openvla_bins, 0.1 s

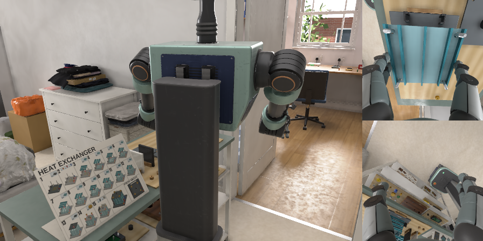R 475 47 1418, 3 94 33, 14 32 -94, 126, tips 0 -80 143, 12 78 144, -12 79 144. L -25 74 1640, 3 94 33, -81 -17 56, 126, tips 0 74 146, 12 -70 147, -12 -71 147. Base. Camera 759, -3 -94 -33

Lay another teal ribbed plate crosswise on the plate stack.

128 128 128 128 128 128 255 128 128 128 128 128 128 128 128 128 128 129 129 128 128 128 228 128 128 128 128 128 128 128 128 128 128 128 128
